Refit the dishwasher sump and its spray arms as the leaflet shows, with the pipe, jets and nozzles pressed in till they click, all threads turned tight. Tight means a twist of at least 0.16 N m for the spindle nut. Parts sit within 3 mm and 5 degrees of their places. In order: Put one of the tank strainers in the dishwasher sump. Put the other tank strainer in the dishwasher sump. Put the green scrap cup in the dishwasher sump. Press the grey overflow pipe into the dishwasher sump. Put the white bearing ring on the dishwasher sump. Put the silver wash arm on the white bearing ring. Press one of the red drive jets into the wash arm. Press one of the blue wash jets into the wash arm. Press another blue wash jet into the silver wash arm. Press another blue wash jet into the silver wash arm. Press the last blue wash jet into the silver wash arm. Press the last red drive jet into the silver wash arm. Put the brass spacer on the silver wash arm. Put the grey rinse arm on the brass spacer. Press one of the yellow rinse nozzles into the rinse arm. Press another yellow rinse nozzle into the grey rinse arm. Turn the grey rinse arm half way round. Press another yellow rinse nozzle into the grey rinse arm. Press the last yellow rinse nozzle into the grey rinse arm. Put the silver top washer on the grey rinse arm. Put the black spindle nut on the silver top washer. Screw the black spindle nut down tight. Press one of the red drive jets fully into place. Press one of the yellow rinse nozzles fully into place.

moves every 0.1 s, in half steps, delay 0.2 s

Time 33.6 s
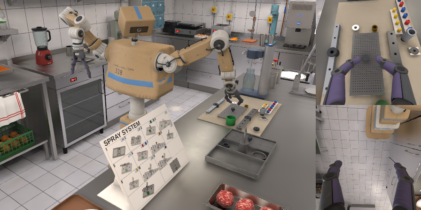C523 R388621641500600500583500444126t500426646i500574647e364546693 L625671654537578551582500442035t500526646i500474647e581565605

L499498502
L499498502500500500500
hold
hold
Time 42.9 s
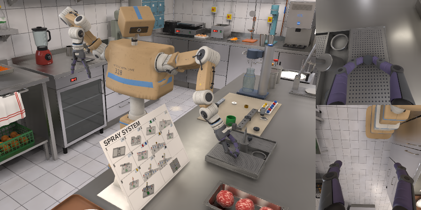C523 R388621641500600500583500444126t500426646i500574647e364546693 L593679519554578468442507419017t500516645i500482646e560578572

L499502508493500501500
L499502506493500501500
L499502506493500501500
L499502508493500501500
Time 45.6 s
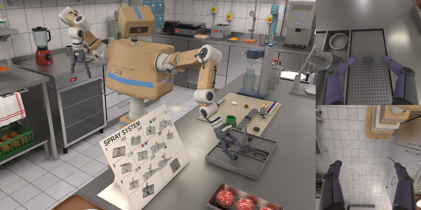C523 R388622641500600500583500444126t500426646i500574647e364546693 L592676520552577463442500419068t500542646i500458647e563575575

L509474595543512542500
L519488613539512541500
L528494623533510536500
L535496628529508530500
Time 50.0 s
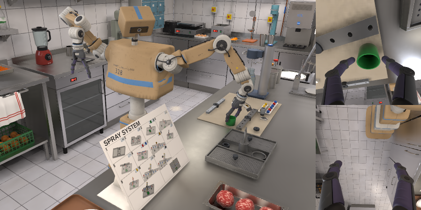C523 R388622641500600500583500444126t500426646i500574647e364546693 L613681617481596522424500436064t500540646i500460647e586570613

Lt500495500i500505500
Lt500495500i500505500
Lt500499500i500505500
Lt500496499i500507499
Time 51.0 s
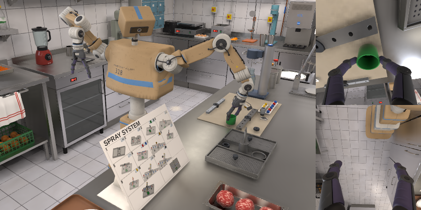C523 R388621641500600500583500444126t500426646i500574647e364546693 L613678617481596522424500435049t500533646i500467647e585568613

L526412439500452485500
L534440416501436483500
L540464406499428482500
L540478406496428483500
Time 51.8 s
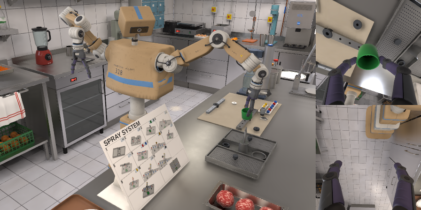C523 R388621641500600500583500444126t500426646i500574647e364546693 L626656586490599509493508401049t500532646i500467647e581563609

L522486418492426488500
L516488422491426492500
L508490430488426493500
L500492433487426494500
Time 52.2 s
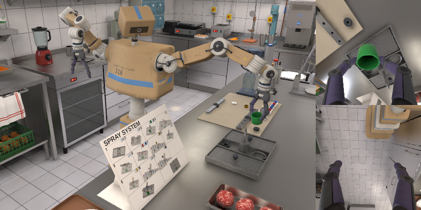C523 R388622641500600500583500444126t500426646i500574647e364546693 L631653567496600500546502411049t500532646i500467647e582572600

L494492439486426496500
L488494441486426498500e497524477
L485494444485428500500
L482498446484428502500
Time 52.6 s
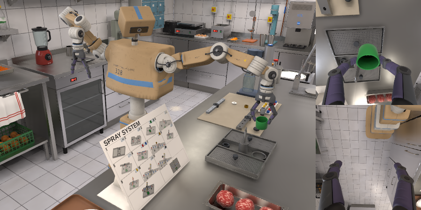C523 R388621641500600500583500444126t500426646i500574647e364546693 L632652552501600491585494448049t500532646i500467647e581577594

L480498446481426503500
L479500447480428507500
L479518447479430508500
L481542453482436507500
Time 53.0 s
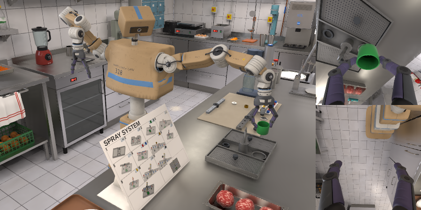C523 R388622641500600500583500444126t500426646i500574647e364546693 L628652539508598481600492500049t500532646i500467647e581580591

L486574468486454507500
L494592484492476503500
L496578494
L496552500498498499500
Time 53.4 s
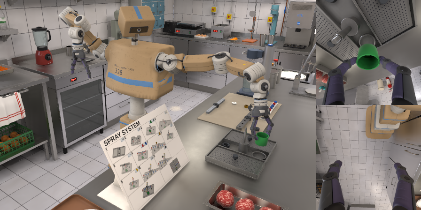C523 R388622641500600500583500444126t500426646i500574647e364546693 L625664530511596474592500539049t500532646i500467647e584589591

L496524505
hold
hold
hold
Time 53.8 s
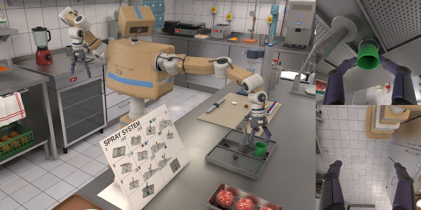C523 R388621641500600500583500444126t500426646i500574647e364546693 L625674529512596473591500541049t500532646i500467647e585596592

L498498504
hold
hold
hold
hold
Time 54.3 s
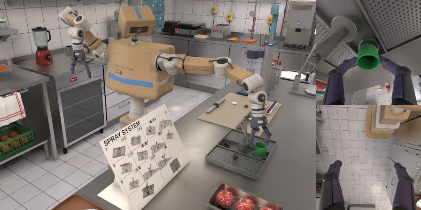C523 R388622641500600500583500444126t500426646i500574647e364546693 L625675529512596473591500541049t500532646i500467647e585596592

hold
L499496506
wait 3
L499504506
L501512509
L501516507
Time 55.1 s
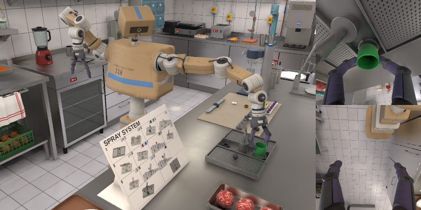C523 R388621641500600500583500444126t500426646i500574647e364546693 L625674530512596473591500541049t500532646i500467647e585596592

L499516506
L498516504
L498512504
hold
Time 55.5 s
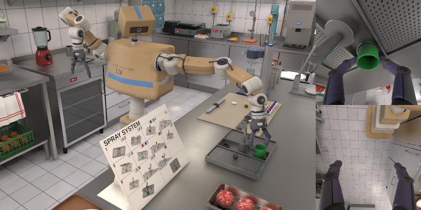C523 R388621641500600500583500444126t500426646i500574647e364546693 L625678530512596473591500541049t500532646i500467647e586597593

L499504508
hold
hold
hold
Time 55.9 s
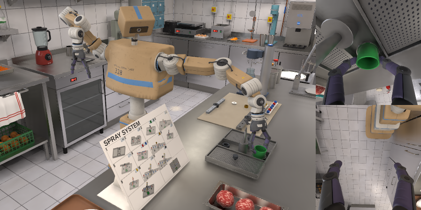C523 R388622641500600500583500444126t500426646i500574647e364546693 L625680530512595473591500541049t500532646i500467647e586598593

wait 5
L499494508496500498500
L498486510493500497500
L498480510491498496500
L499478508491500496500
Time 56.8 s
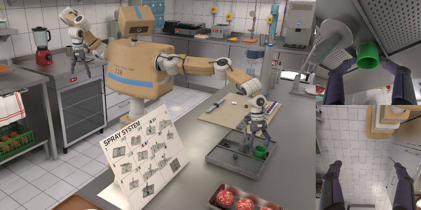C523 R388622641500600500583500444126t500426646i500574647e364546693 L625679530512595472591500541049t500532646i500467647e587597594

L498478504491500496500
L498480504490500498500
L498486504
hold
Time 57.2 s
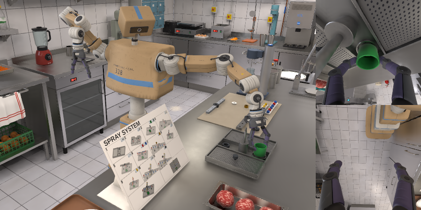C523 R388621641500600500583500444126t500426646i500574647e364546693 L625676531515593466591500541049t500532646i500467647e590594602

hold
hold
hold
hold
hold
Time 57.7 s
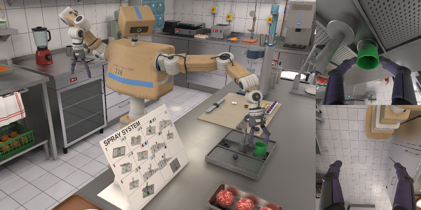C523 R388622641500600500583500444126t500426646i500574647e364546693 L625675531516592463591501541049t500532646i500467647e591593604

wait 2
L499498502503500499500
L499500502506500501500
L498502499507500503500
L498502499506500502500
L499504502506500501500
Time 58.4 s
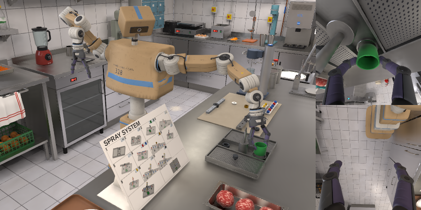C523 R388621641500600500583500444126t500426646i500574647e364546693 L625675531515593466591500541049t500532646i500467647e590593602

L499506502506500501500
L499510502504500502500
L499514502
L498514504
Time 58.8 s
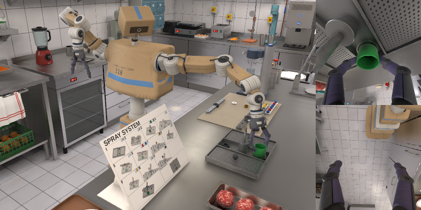C523 R388622641500600500583500444126t500426646i500574647e364546693 L625677530514594470591499541049t500532646i500467647e588595597

L498510504
L498504504
hold
hold
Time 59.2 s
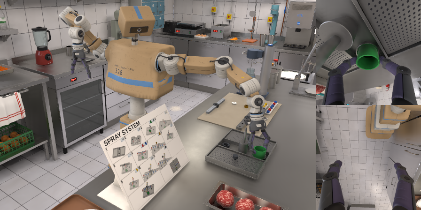C523 R388621641500600500583500444126t500426646i500574647e364546693 L625680530514594470591500541049t500532646i500467647e588596596

Lt500490498i500517497
Lt500496499i500506499
Lt500501500i500499500
Lt500503500i500497500
Lt500505500i500495500
Lt500510500i500491500
Lt500508500i500494500
hold
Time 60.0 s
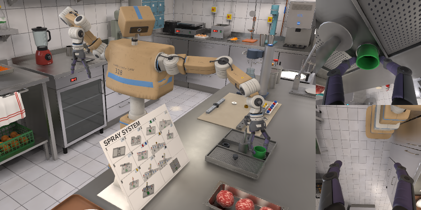C523 R388622641500600500583500444126t500426646i500574647e364546693 L625680530514594470591500541055t500535646i500463647e588596596

Lt500501500
hold
L498494504
L498474504
L500448504
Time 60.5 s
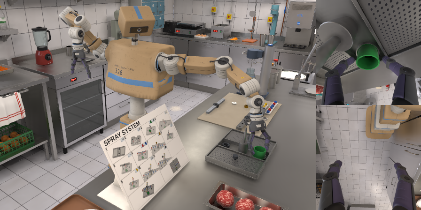C523 R388622641500600500583500444126t500426646i500574647e364546693 L625680530514594470591500541069t500543646i500458647e588596596

L501416509502498501500
L505396524503496503500
L513402562507488505500
L523426599509480508500
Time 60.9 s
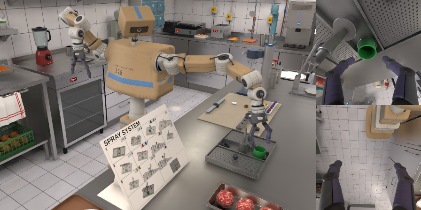C523 R388621641500600500583500444126t500426646i500574647e364546693 L626668531514595471591500542069t500543646i500458647e588592597

L530458624513476510500e508452551
L533486632515474511500e506460553
L531518622516476509500e508484547
L522544592512480507500e510508533
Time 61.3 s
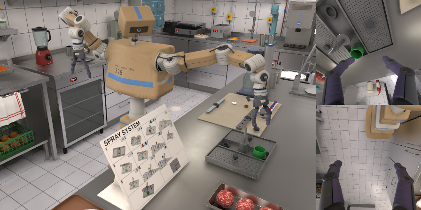C523 R388621641500600500583500444126t500426646i500574647e364546693 L631655552512597480584500555069t500543646i500458647e589582607

L513550556507488503500e511520515
L504544526
L499522508
L498506504
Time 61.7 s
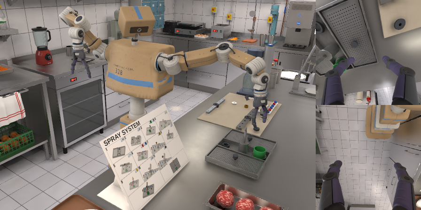C523 R388621641500600500583500444126t500426646i500574647e364546693 L635664568510599488577500564069t500543646i500458647e591582615

hold
hold
hold
hold
hold
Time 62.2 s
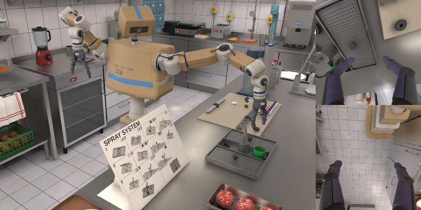C523 R388622641500600500583500444126t500426646i500574647e364546693 L636666568511599488577499564069t500543646i500458647e592584616

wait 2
B498500500
B491498500
B481496500
B470493500
B461491500
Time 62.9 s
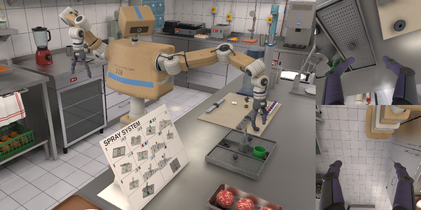C523 R389622643500600501583500444126t500426646i500574647e365546694 L636667570511599489577499564069t500543646i500458647e593584617

B452490500
B445488500
B440487500
B434486500
